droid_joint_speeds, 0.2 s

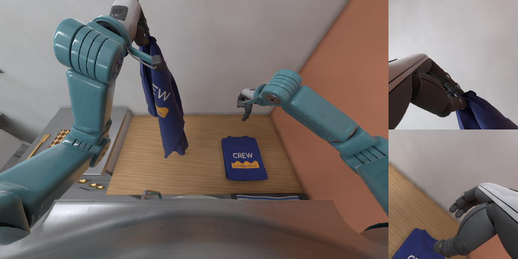R joints 46 44 -48 120 35 -90 54, 459 -201 1363, 0 0 -100, 100 1 0, 60, tips 15 9 125, 21 84 125, 4 84 126. L joints 47 15 -29 132 -8 -90 32, 507 139 1622, 76 0 -65, -65 0 -76, 0, tips 16 -32 125, 21 -46 124, 4 -47 125. Torso joints 719. Base. Head 0 55. Camera 83 0 1765, 57 0 -82, 0 -100 0

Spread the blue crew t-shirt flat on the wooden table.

[0.00, 0.00, 0.00, 0.00, 0.00, 0.00, 0.00, 0.37, 0.000, 0.000, 0.000, 0.000, 0.000, 0.000, 0.000, 0.000, 0.000, 0.00, 0.00, 0.00, 0.00, 0.00, 0.00, 0.00, 1.00, 0.000, 0.000, 0.000, 0.000, 0.000, 0.000, 0.000, 0.000, 0.000, 0.000, 0.000, 0.000, 0.00, 0.00, 0.00]
